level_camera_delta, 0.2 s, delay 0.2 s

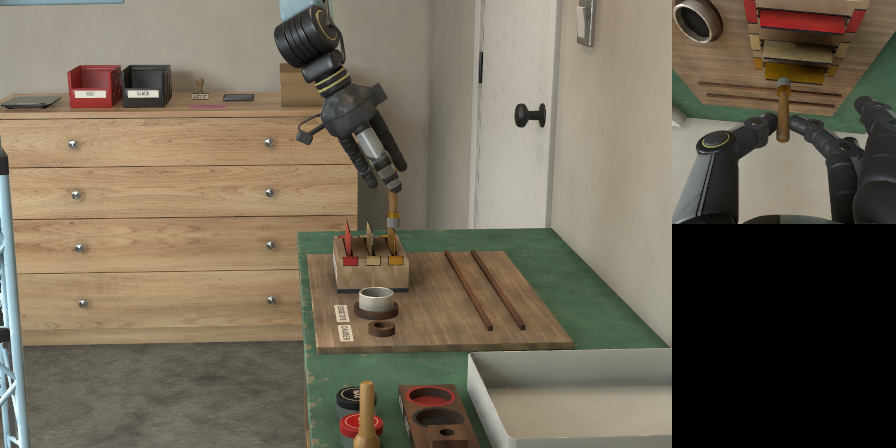R 92 373 1755, 51 86 -1, -6 5 100, 10, tips 0 -19 175, 30 94 176, 0 14 177, -30 95 177. Camera 569, 0 25 97, 100 0 0

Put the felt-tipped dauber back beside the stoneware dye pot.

R477477455504500501490t500521490m500468483r500500500
